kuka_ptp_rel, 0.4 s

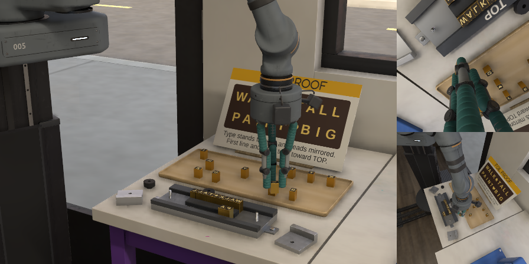R joints -31 -12 68 88 -6 28 98, 493 363 72, 0 1 -100, -88 -47 -1, 20. Torso joints 873. Camera 1333 -431 587, -77 55 -34, 58 81 -1

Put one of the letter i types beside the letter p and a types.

PTP_REL {A1 10.91, A2 -8.31, A3 -5.69, A4 22.92, A5 6.68, A6 -19.26, A7 -37.40}
GRIP(15.7)
